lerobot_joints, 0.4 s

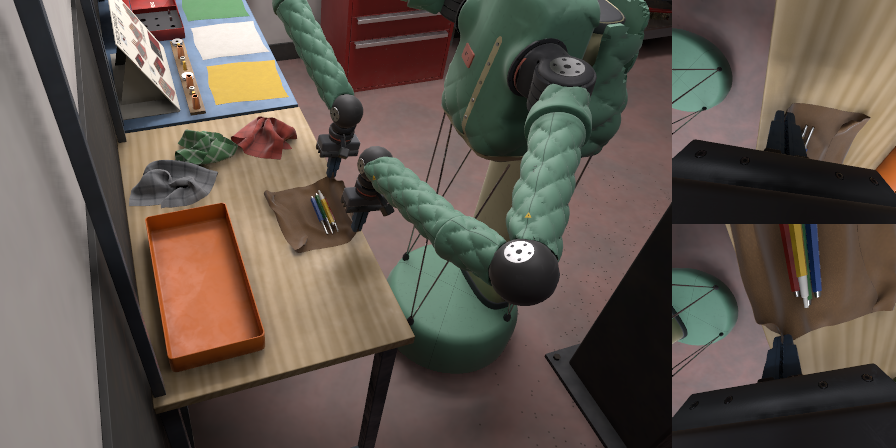R joints 101 27 -125 131 -113 64 19, 530 -28 902, 15 0 -99, 99 0 15, 2. L joints 84 55 -109 137 61 -76 -4, 529 192 900, 15 0 -99, 99 0 15, 2. Torso joints 733. Base. Camera 966 1176 2011, -25 -65 -72, -95 31 5
{"right_j1.pos": 101.3, "right_j2.pos": 26.8, "right_j3.pos": -124.7, "right_j4.pos": 131.1, "right_j5.pos": -112.6, "right_j6.pos": 63.7, "right_j7.pos": 19.0, "right_grip.pos": 2, "left_j1.pos": 84.5, "left_j2.pos": 55.4, "left_j3.pos": -108.7, "left_j4.pos": 136.6, "left_j5.pos": 61.1, "left_j6.pos": -75.8, "left_j7.pos": -3.8, "left_grip.pos": 2, "t1.pos": 732.8, "forward.pos": 0.0, "left.pos": 0.0, "turn_left.pos": 0.0}

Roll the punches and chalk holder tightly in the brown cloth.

{"right_j1.pos": 101.7, "right_j2.pos": 27.5, "right_j3.pos": -123.5, "right_j4.pos": 127.8, "right_j5.pos": -102.7, "right_j6.pos": 62.3, "right_j7.pos": 10.9, "right_grip.pos": 0, "left_j1.pos": 85.6, "left_j2.pos": 54.6, "left_j3.pos": -107.5, "left_j4.pos": 133.1, "left_j5.pos": 70.3, "left_j6.pos": -76.2, "left_j7.pos": -8.5, "left_grip.pos": 0, "t1.pos": 732.9, "forward.pos": -0.1, "left.pos": 0.0, "turn_left.pos": 0.0}
